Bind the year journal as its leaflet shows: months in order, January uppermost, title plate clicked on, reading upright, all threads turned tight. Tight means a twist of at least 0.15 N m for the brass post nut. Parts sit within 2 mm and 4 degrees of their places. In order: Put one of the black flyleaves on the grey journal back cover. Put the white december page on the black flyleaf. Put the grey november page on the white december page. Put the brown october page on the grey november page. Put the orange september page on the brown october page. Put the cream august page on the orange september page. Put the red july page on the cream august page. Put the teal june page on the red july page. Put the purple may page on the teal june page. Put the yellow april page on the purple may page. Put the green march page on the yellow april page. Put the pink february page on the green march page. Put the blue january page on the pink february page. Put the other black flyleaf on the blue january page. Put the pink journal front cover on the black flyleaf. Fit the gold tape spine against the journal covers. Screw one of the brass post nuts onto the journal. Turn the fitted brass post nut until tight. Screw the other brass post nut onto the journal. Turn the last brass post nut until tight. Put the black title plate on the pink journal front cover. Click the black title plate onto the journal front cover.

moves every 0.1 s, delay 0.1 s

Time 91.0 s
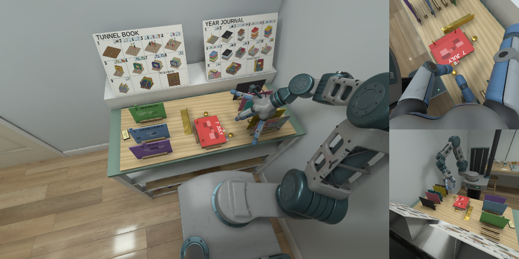C557 R555639359447584509574541553016t500483657i624500638m500518657r376500638e585548296 E490558

R518493518507479483500
R520495517507479483500
R523496519506478483500
R525496521506477484500
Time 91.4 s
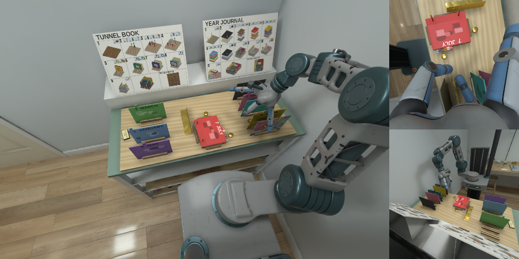C557 R564637366468595504561517578016t500483657i624500638m500518657r376500638e582548300 E490558

R529496522506476485500
R533495524505476486500
R538495527504475488500e504512520
R542496530503474490500e507514525
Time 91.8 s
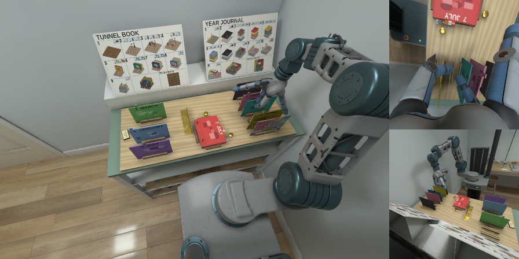C557 R579634376485599503531502595016t500483657i624500638m500518657r376500638e582551306 E490558

R547496532502473493500e512516532
R549497535500473495500e515520538
R548502534499474495500e515524540
R543509529500477496500e515526534
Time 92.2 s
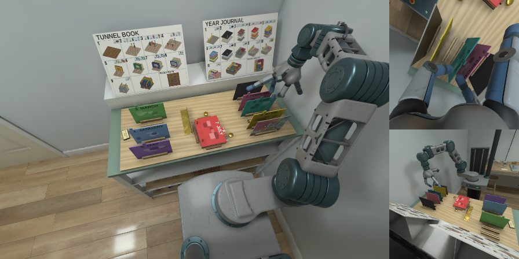C557 R599632390492600499492500600016t500483657i624500638m500518657r376500638e588559321 E490558

R527521518500485497500
R511532507
R502532502
R500525500
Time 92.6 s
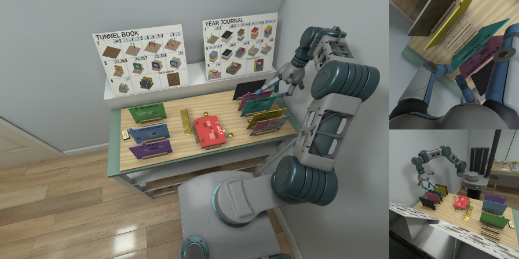C557 R606642395495600498479501598016t500483657i624500638m500518657r376500638e591566327 E490558

R500514499
hold
hold
hold
